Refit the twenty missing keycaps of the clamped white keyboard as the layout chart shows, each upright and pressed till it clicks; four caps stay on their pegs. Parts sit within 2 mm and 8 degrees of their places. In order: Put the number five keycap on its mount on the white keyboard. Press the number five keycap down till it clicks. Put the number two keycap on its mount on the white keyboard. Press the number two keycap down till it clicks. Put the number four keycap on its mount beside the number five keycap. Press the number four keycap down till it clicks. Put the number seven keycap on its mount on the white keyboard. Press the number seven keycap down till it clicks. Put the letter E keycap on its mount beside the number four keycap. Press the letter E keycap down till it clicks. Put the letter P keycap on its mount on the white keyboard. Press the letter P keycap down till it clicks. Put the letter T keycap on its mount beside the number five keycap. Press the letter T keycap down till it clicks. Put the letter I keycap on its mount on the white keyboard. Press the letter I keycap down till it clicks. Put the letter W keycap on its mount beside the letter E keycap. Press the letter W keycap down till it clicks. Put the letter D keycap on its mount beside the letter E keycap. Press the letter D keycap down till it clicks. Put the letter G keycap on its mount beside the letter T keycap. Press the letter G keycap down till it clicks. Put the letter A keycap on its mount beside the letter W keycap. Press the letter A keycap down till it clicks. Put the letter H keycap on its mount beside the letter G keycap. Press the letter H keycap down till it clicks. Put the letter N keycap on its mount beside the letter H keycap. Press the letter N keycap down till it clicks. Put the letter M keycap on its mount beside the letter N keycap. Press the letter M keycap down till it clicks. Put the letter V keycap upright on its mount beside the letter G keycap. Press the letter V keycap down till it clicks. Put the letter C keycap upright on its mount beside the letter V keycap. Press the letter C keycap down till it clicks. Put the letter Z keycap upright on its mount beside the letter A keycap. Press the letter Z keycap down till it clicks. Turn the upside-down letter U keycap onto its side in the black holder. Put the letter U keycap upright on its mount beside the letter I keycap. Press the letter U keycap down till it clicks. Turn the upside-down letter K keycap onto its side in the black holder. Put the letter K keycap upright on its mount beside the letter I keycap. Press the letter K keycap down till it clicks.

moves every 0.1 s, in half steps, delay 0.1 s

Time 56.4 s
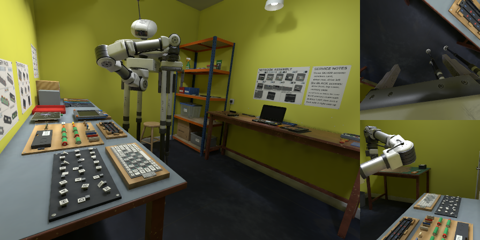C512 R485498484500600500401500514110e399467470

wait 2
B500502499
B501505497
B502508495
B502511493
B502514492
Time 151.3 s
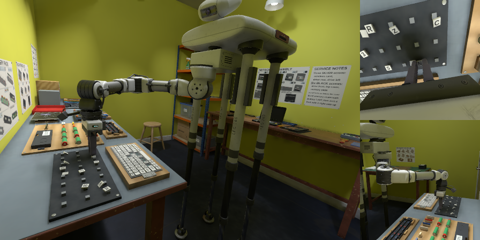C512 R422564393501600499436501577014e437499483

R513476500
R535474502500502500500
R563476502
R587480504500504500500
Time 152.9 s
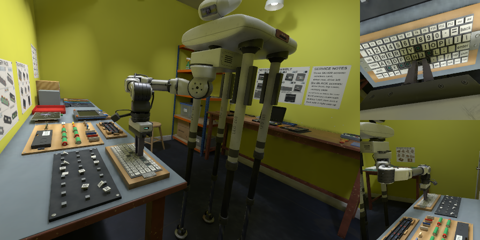C512 R466562395501600500441501580014e436498481

R497502499500500500510
hold
hold
hold
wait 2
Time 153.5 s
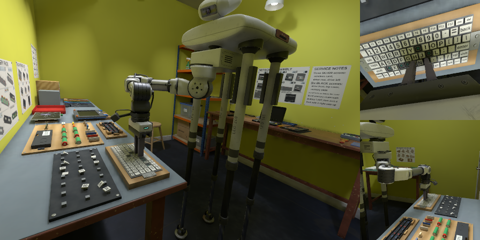C512 R466562395501600500441501580024e436498481

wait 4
R495496504
R491492510503500503500
R487492518506500504500
R486498520506500504500
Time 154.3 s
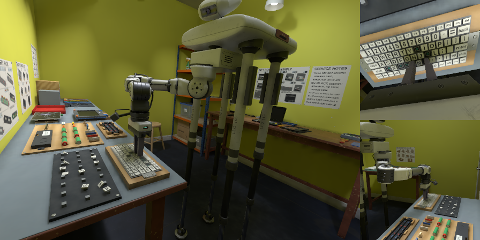C512 R465562396500600500441500580024e436497481

R489514515
R494526507
R498522501
hold
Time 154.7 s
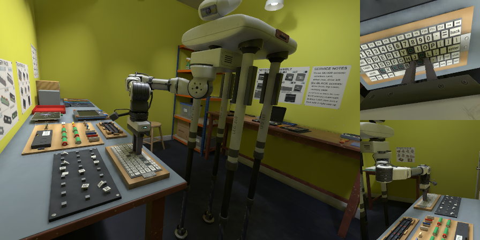C512 R463562398498600502441497580024e437496483

R498520501
hold
hold
R498504501
R499488496
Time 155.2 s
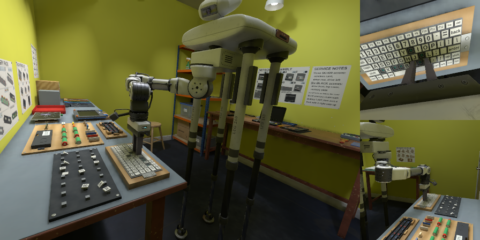C512 R463562398499600502441498580024e437496483

R498480477503494501500
R497476452500490500500
R494482421500486500500
R490486401499484498500e480504403
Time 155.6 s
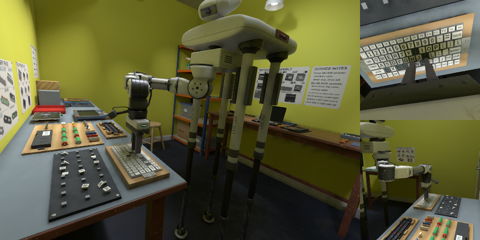C512 R463559394499600502438497578024e435494478

R491492390499482498500
R490496388497482499500
R490500388497482499500
R491502390496484500500
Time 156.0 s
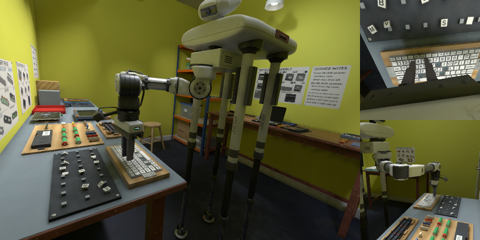C512 R461558373499600502429498571024e432495458

R493508390496484500500
R491514392497484499500
R492522411497484499500
R494526438497488499500
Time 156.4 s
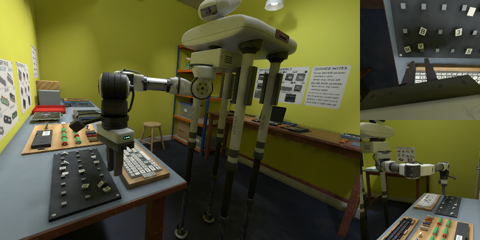C512 R459559351500600501422500562024e434496438

R497526469
R498522488498498501500
R499514498
hold
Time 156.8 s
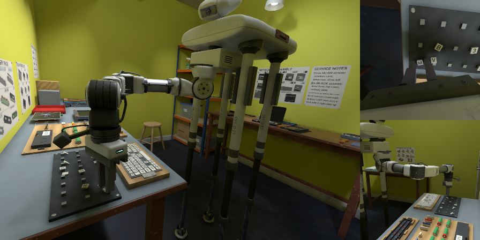C512 R459564342501600500418501558024e436499430

hold
hold
R500500500500500500487
hold
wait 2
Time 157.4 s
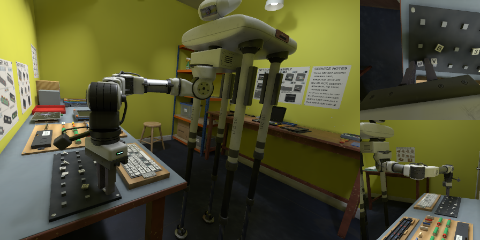C512 R459564342501600499418501558024e436499431

hold
R501500502500500500495
R500496500
R498486501
R500478513500502500500
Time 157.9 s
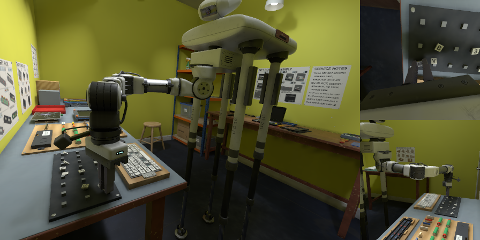C512 R459564343501600499418501558014e436499431

R503474535500508500500
R505476564500512500500
R506480590500514500500e484494583
R508486606500516500500e486500599
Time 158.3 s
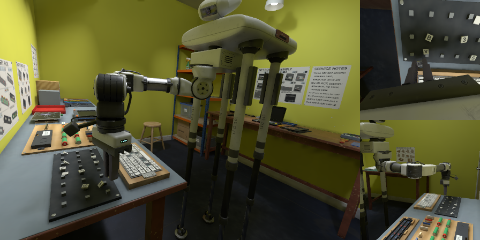C512 R459559351500600499422501562014e434496437

R510494612502518499500
R510498612502518499500
R510500612502518499500
R508504612502518499500
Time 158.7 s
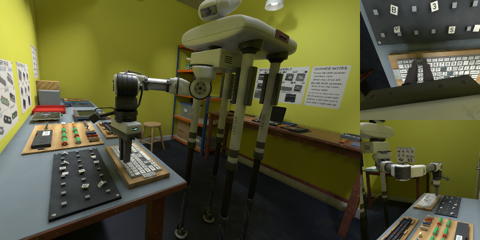C512 R461558373500600499430501571014e432496457

R508508612501518497500
R507514598501516497500
R507518574502512499500
R504520545502508499500
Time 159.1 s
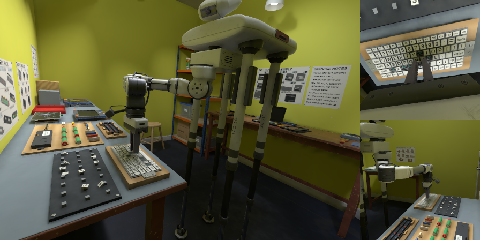C512 R462559394501600499438501579014e436496480

R503520520
R500516506
hold
hold
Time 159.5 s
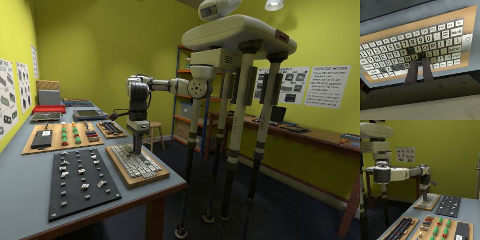C512 R463562398501600500440501580014e438497486

R500504500500500500510
hold
hold
hold
R496504501
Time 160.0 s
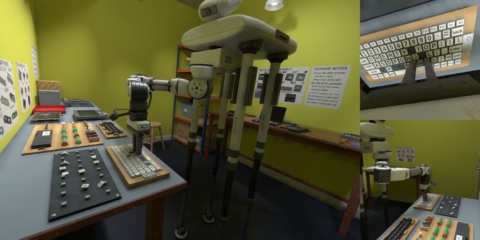C512 R463562398501600499440501580023e438497485

hold
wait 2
R494498507503500501500
R490492512503500503500
R487492518506500504500
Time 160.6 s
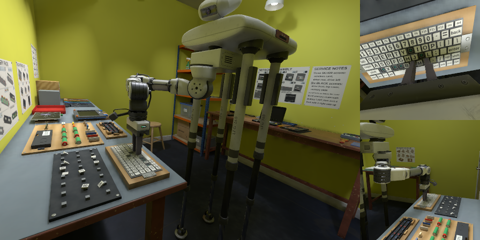C512 R462562399501600500440500580024e438497486

R486498520506500504500
R489514515
R494526507
R498522501
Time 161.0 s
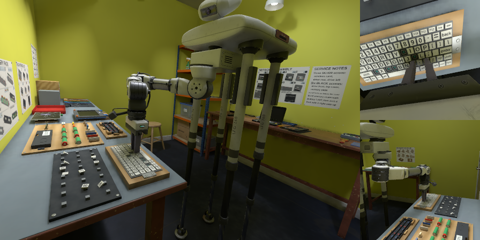C512 R460562402499600503440497580024e438495488

R500522500
hold
hold
R501504502e498506494
R499488498504500500500
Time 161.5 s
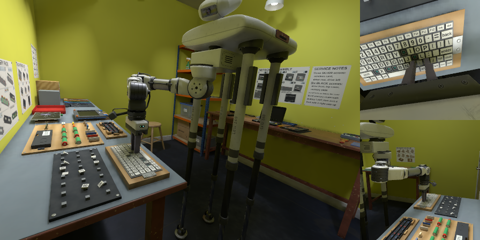C512 R460562402499600502440498580023e439496488

R496476478511498494500
R491468452515496484500
R487472421521494475500
R482480402523494470500
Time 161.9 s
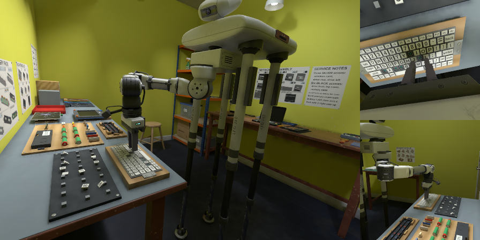C512 R459558396506599510439496579024e436494481

R481488392525492469500
R481496392522492468500
R483500393522492468500
R481502394522494468500
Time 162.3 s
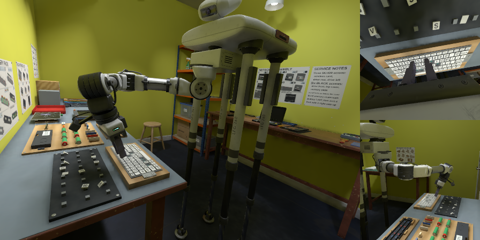C512 R455556374526593527434497575024e432496453

R482508396523494470500
R481514398521494471500
R483518416516494475500
R487520438513496478500e559478379
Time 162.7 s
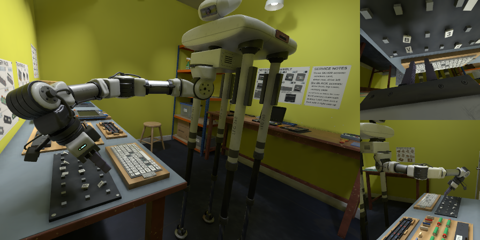C512 R452557353543580542430500572024e439501422

R492516467508498488500e541474422
hold
R500504500500500500500
R498500501
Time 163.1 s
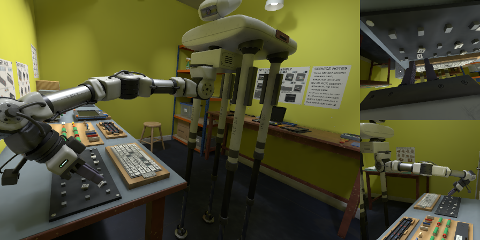C512 R451560347548574547429502571024e448499405

hold
hold
hold
R504516505
R508528510
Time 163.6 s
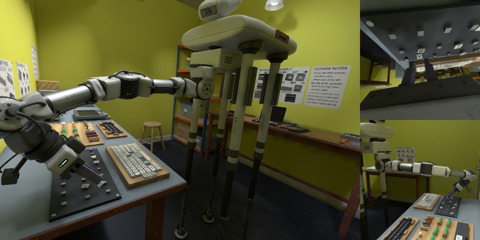C512 R450560347548574547429502571024e448499405

R508530510
R504518505501502502500
R503508503
R503502501500500500500
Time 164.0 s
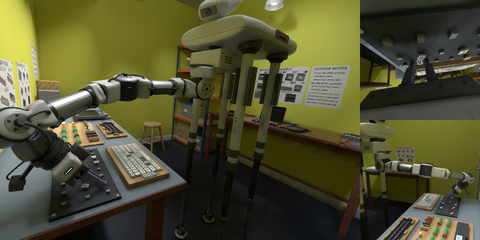C512 R452565349548574547430501571024e447501407

hold
hold
hold
R500500500500500500487
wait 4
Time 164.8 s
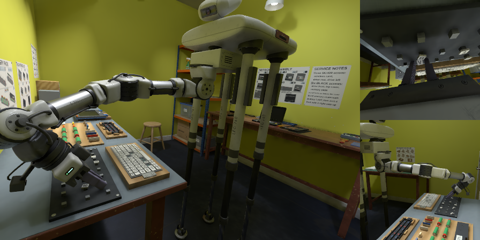C512 R452565349548574547429501571023e446501407

hold
R500492500
R500474500500500500496
R503464507496502506504e484464525
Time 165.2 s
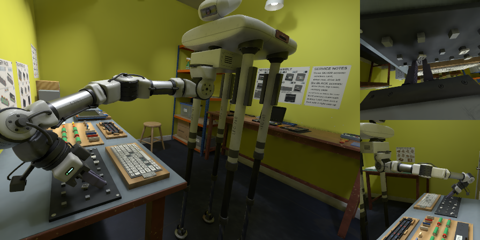C512 R452564349548574547429501571014e446501407

R511466524490502514500
R520474546484504521500e459422588
R530478563480506527500
R537484576477508530500
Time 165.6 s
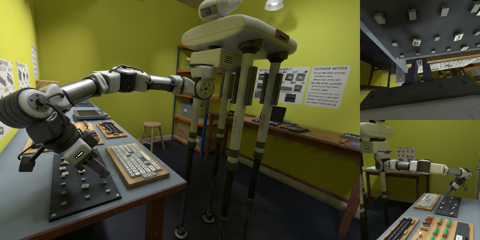C512 R454558353542581541430500572014e441492417

R540492579475508531500e472444630
R539496580475508529500e483454624
R538498578475508529500e493454618
R538504578473508530500
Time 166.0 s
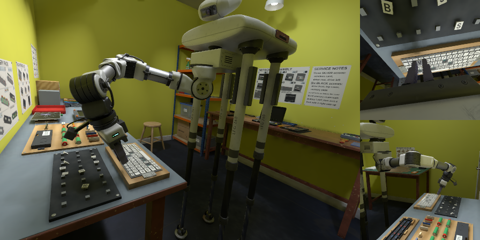C512 R462556369526593525435498576014e435478442

R538512578473508530500
R534518568476508526500
R526524552481506522500e509484559
R516526532488504513500e501508536
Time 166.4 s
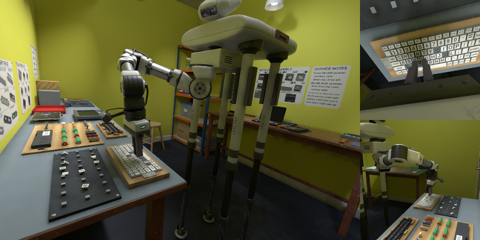C512 R469558384507600506439500579014e437469462

R508524514494502507500e496518517
R501518504e496512501
hold
hold
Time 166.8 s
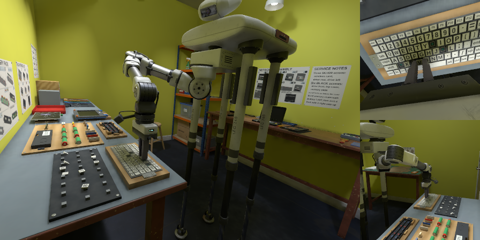C512 R471562389501600500441501581014e437471466

hold
hold
R500502500500500500510
hold
hold
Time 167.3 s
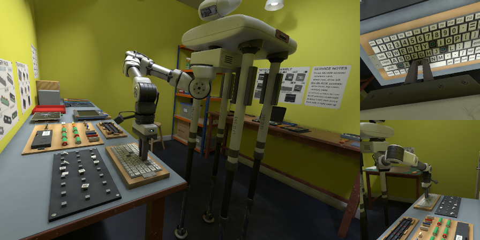C512 R471562389500600500441501581014e437471466

hold
hold
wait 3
R496496501502500499500
R492492507503500501500
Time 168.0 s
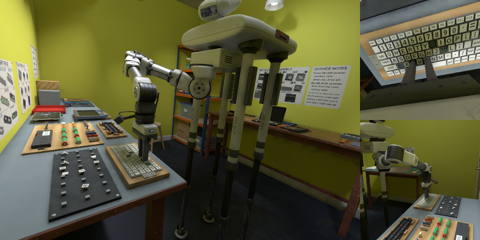C512 R471562389501600500441500581024e437471466

R484492515505500502500
R481498518506500504500
R485514512
R493526505
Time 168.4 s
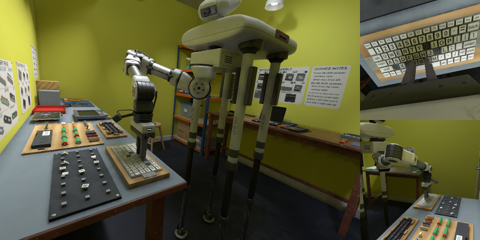C512 R468562391499600503441497581024e437469467

R498522501
R498520501
hold
hold
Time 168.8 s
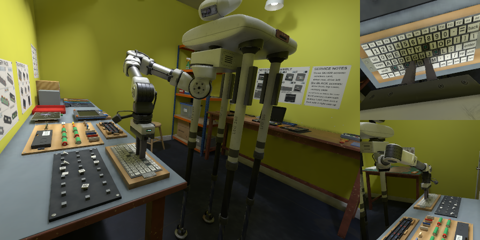C512 R468563391499600502441497581023e437470468

R498504501503500501500
R496488501503502501500
R487476500498518505500e501510519
R475468501492538507500e503514535
R462472501488554509500e507508540
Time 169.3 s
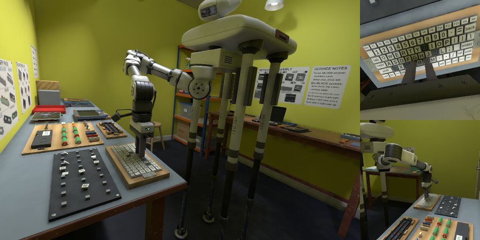C512 R467560391498600502444497583024e438470469

R449480500486562509500
R444488500484568508500
R442494500481568507500
R444500500479568506500
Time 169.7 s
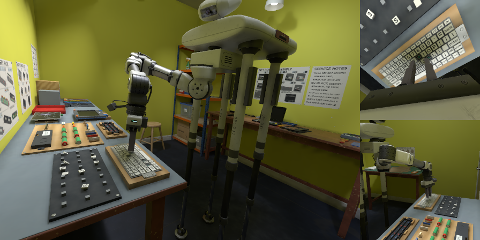C512 R458556391492600495482503598024e439470477

R444502500478568504500
R444500500477568502500
R443500502475566503500
R443500502475566501500
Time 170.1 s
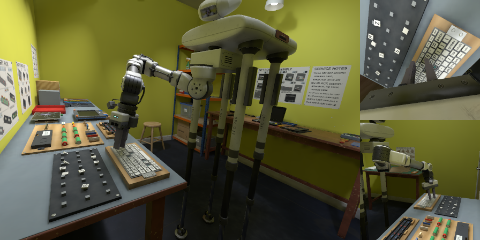C512 R447556391485598487529517594024e441472485

R445502502474566499500
R444500500473566497500
R444500500471564496500
R442500500470564494500
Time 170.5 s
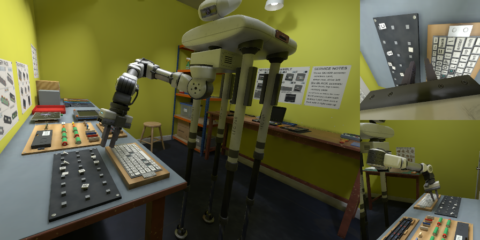C512 R435556391477595478567531567024e442476491

R443502502469564492500
R445502502467562491500
R445500502467562491500
R443500502466560489500
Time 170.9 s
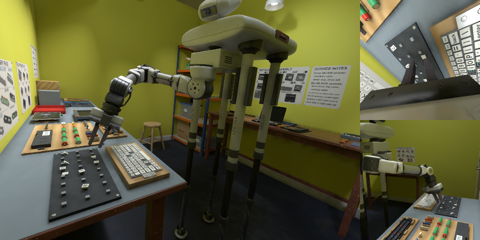C512 R424556391471591470590536524024e444484498

R442500500463560488500
R443502502463560486500
R445502502463558486500
R445506502462558484500
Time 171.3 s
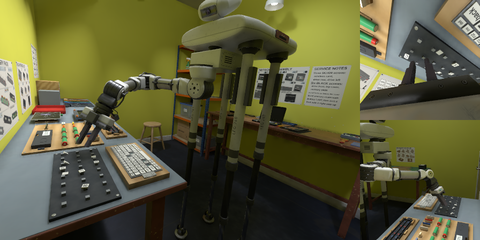C512 R413556391465586462593528476024e446495503

R447512501461556483500
R456518502466546485500
R468520501472536489500
R484514502485520493500
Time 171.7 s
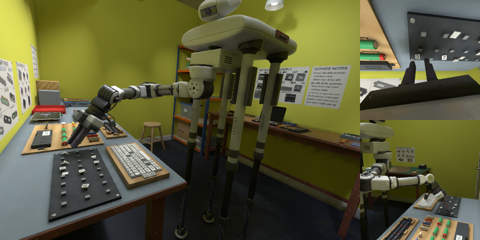C512 R402558391459580455579506439024e449509505

hold
hold
hold
hold
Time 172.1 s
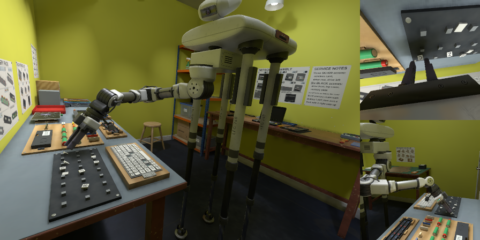C512 R400560391458578454573499432024e450513506

R495512493
R491524486
R491526486
R493518492
hold
